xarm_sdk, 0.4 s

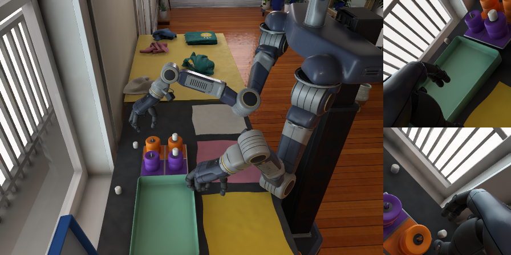R 609 1 146, -1 0 -100, 97 25 -1, 41, tips 15 19 125, 24 75 125, 6 75 125, -10 40 66, -21 39 60. L 398 339 153, 0 0 -100, -94 35 -1, 75, tips 14 -2 124, 24 -91 126, 6 -92 125, -10 -40 66, -21 -39 60. Base. Camera 484 958 848, -5 -80 -60, -100 6 0
right.set_servo_cartesian([608.5, 1.2, 146.4, -179.7, 0.1, 104.3])
right.set_gripper_position(362)
right.move_thumb(15.3, 18.8, 124.5)
right.move_index(24.3, 74.6, 125.1)
right.move_middle(6.2, 74.7, 125.1)
right.move_ring(-10.1, 40.2, 66.0)
right.move_little(-21.3, 38.7, 59.7)
left.set_servo_cartesian([397.8, 339.4, 153.1, -179.7, -0.1, -110.2])
left.set_gripper_position(660)
left.move_thumb(14.4, -1.9, 124.2)
left.move_index(23.8, -91.3, 125.5)
left.move_middle(6.3, -91.5, 125.4)
left.move_ring(-9.8, -40.1, 66.2)
left.move_little(-21.4, -38.8, 59.6)
base.move(0.0, 0.0, 0.0)

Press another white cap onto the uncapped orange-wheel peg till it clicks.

right.set_servo_cartesian([659.1, -44.9, 129.1, -180.1, -0.2, 99.2])
right.move_thumb(15.3, 18.0, 124.2)
right.move_index(24.2, 74.7, 125.1)
right.move_middle(6.2, 74.7, 125.0)
right.move_ring(-10.2, 41.0, 65.8)
right.move_little(-21.0, 38.7, 59.8)
left.set_servo_cartesian([397.8, 339.5, 153.0, -179.7, -0.1, -110.3])
left.set_gripper_position(656)
left.move_thumb(14.5, -1.5, 124.2)
left.move_index(23.8, -91.5, 125.5)
left.move_middle(6.2, -91.7, 125.4)
left.move_ring(-9.9, -40.1, 65.9)
left.move_little(-21.0, -39.3, 59.2)
base.move(-0.2, 0.0, 0.0)
